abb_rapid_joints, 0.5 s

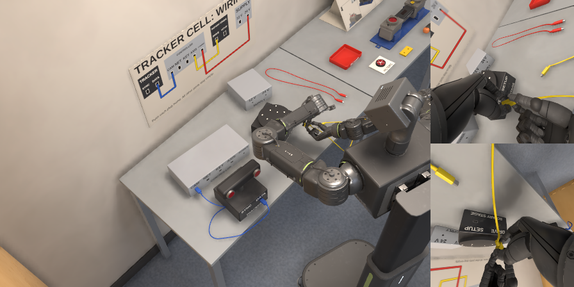R joints 51 43 -91 115 -15 -35 -67, 506 -23 128, 93 36 12, -10 55 -83, 4, tips 13 29 104, 13 53 105, 5 38 53, -8 35 47, -18 34 43. L joints 79 18 -95 97 49 -81 78, 513 -9 139, -14 9 -99, -99 8 15, 0, tips 13 -30 105, 13 -47 106, 5 -38 54, -8 -36 48, -18 -35 43. Torso joints 829. Base. Camera -468 759 1663, 57 -20 -79, -46 -88 -11
T_ROB_R: MoveAbsJ [50.6,42.9,-91.2,115.1,-14.5,-34.6,-66.8], vmax, fine, tool0;
T_ROB_R: g_MoveTo 4.1;
T_ROB_R: Set_thumb [13.1,28.6,104.0];
T_ROB_R: Set_index [13.1,52.6,105.0];
T_ROB_R: Set_middle [5.4,38.0,53.1];
T_ROB_R: Set_ring [-8.2,35.5,47.5];
T_ROB_R: Set_little [-18.2,34.1,43.1];
T_ROB_L: MoveAbsJ [78.8,17.8,-94.6,97.2,49.4,-80.9,78.1], vmax, fine, tool0;
T_ROB_L: g_MoveTo 0.1;
T_ROB_L: Set_thumb [13.5,-29.7,104.6];
T_ROB_L: Set_index [13.4,-46.9,105.7];
T_ROB_L: Set_middle [5.4,-37.8,53.5];
T_ROB_L: Set_ring [-8.4,-35.9,48.0];
T_ROB_L: Set_little [-18.1,-35.3,43.1];
Set_torso [829.5];
Set_base [0.0,0.0,0.0];

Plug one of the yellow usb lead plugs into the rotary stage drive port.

T_ROB_R: MoveAbsJ [50.6,42.9,-91.2,115.1,-14.6,-34.6,-66.8], vmax, fine, tool0;
T_ROB_R: g_MoveTo 0.0;
T_ROB_R: Set_thumb [15.1,45.6,98.0];
T_ROB_R: Set_index [16.1,34.6,98.0];
T_ROB_R: Set_ring [-9.1,36.3,46.7];
T_ROB_R: Set_little [-18.1,34.9,43.3];
T_ROB_L: g_MoveTo 4.4;
T_ROB_L: Set_thumb [13.4,-27.1,104.7];
T_ROB_L: Set_index [13.3,-49.4,106.0];
T_ROB_L: Set_middle [5.4,-37.5,53.4];
T_ROB_L: Set_ring [-8.7,-35.5,47.4];
T_ROB_L: Set_little [-17.7,-34.6,43.8];
Set_base [0.0,-0.1,0.0];
